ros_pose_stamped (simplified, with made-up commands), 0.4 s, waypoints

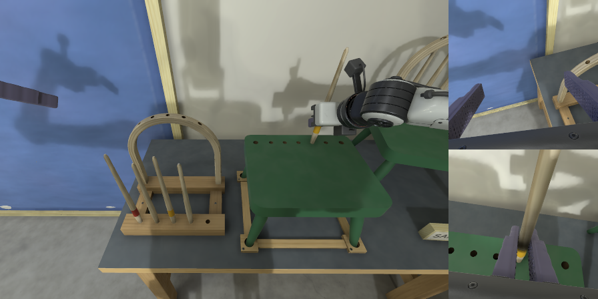R 644 -263 266, 75 -1 -66, -1 -100 0, 15. L 532 413 401, 76 -10 -65, -14 -99 0, 128. Base. Head 0 42. Camera 154 0 604, 74 0 -67, 0 -100 0
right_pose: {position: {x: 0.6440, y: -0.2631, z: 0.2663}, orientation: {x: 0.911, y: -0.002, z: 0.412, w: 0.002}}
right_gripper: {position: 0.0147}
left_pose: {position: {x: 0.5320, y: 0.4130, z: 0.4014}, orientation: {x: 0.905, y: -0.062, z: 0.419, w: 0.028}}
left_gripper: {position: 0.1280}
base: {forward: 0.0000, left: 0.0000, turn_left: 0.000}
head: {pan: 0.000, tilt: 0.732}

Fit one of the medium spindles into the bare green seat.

right_pose: {position: {x: 0.6440, y: -0.2631, z: 0.2653}, orientation: {x: 0.911, y: -0.002, z: 0.413, w: 0.002}}
right_gripper: {position: 0.0247}
left_pose: {position: {x: 0.5320, y: 0.4130, z: 0.4015}, orientation: {x: 0.905, y: -0.062, z: 0.419, w: 0.028}}
base: {forward: -0.0002, left: -0.0001, turn_left: 0.000}
head: {pan: -0.002, tilt: 0.731}
